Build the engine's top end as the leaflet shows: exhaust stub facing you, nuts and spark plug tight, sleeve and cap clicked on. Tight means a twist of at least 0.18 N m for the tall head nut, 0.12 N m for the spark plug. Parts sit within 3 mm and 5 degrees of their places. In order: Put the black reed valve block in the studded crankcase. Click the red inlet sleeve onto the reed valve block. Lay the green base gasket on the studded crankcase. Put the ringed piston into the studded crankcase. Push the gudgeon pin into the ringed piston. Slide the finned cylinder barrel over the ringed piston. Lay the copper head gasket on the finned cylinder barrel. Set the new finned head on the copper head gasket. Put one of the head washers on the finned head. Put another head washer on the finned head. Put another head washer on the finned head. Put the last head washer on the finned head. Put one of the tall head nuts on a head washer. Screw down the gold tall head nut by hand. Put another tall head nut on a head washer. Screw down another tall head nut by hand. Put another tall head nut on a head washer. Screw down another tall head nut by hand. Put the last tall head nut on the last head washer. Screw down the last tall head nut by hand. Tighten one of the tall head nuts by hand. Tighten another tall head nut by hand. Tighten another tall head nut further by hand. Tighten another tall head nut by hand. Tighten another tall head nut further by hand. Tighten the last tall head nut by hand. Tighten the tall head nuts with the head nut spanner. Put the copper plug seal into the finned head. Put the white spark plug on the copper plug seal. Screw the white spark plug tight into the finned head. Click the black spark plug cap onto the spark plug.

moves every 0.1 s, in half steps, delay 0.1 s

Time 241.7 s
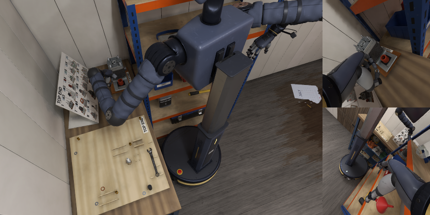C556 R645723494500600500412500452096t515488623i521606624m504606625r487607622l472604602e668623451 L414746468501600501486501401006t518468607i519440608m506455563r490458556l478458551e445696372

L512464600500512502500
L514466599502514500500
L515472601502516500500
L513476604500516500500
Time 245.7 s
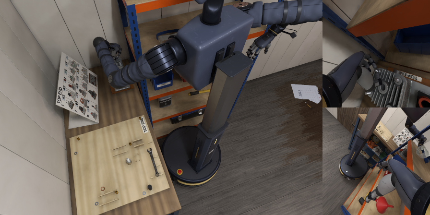C556 R645723494500600500412500452096t515488623i521606624m504606625r487607622l472604602e668623451 L420741518501600501460501408008t518470607i519439608m506455563r490457556l478458551e441695426

Lt499503499m500502507r500503504l501503503
Lt499501499m500502507r500501505l501502505
Li499499500m500500506r500501503
Lm500500504r500500502l500500502
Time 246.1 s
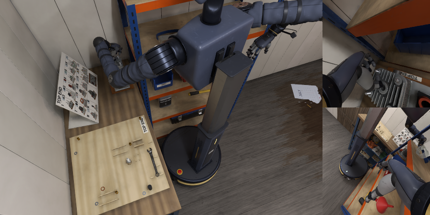C556 R645723494500600500412500452096t515488623i521606624m504606625r487607622l472604602e668623451 L420741518501600501460501408015t517475606i518432608m506457569r490459560l479461554e441695426

L500482498m500500503r500500502l500500503
L500450498500498500500m500500502r500500502
L498436498500490500500r500500502l500500503
L497448495500476500500r500500502
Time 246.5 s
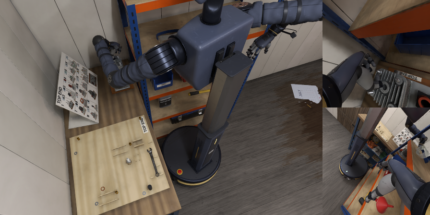C556 R645723494500600500412500452096t515488623i521606624m504606625r487607622l472604602e668623451 L420737518500600501461501408015t517475606i517432608m506457574r490459563l478461558e440694425

L493464489500466500500r500500502l501500501
L491474486500464498500
L486478485500462498500r500501501
L485484481500462500500r500501501
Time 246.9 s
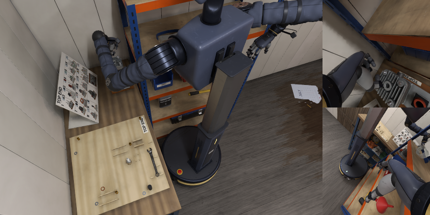C556 R645723494500600500412500452096t515488623i521606624m504606625r487607622l472604602e668623451 L419728517500600501478501402016t517475606i517432608m506457574r490459565l479461559e438695420

L485490477500464500500
L482492473500464498500
L481494471502462498500
L480498468500462498500
